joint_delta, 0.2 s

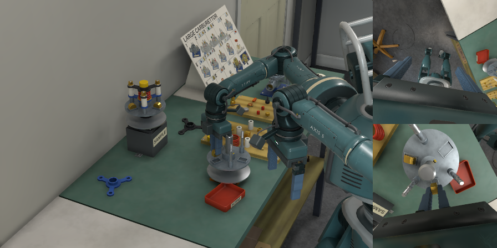R joints 86 98 -92 121 -92 85 9, 309 -438 133, 0 0 -100, -25 97 0, 15. L joints 133 32 -95 107 130 -97 75, 340 93 393, 0 0 -100, 0 -100 0, 110. Torso joints 431. Base. Camera 866 1052 1198, -25 -82 -52, -95 31 -2

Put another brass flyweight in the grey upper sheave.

R482496485499484470499494 B500500500
